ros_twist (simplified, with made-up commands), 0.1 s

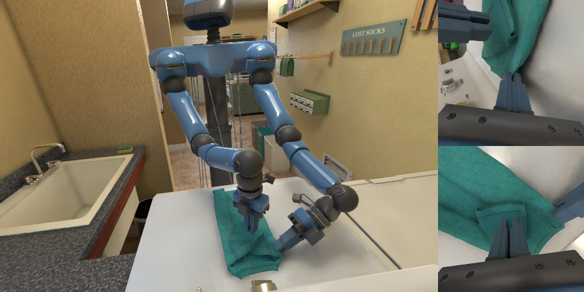R 654 16 992, 2 2 -100, 72 69 3, 7. L 718 80 967, 9 -82 -57, 1 57 -82, 3. Base. Camera 1113 -103 1478, -91 7 -40, 11 99 -7

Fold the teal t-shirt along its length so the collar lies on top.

right_twist: {linear: {x: -0.009, y: 0.011, z: -0.071}, angular: {x: -0.06, y: 0.02, z: -0.23}}
right_gripper: {position: 0.008}
left_twist: {linear: {x: 0.000, y: 0.000, z: 0.000}, angular: {x: 0.00, y: 0.00, z: 0.00}}
left_gripper: {position: 0.000}
cmd_vel: {linear: {x: 0.000, y: 0.000}, angular: {z: 0.00}}
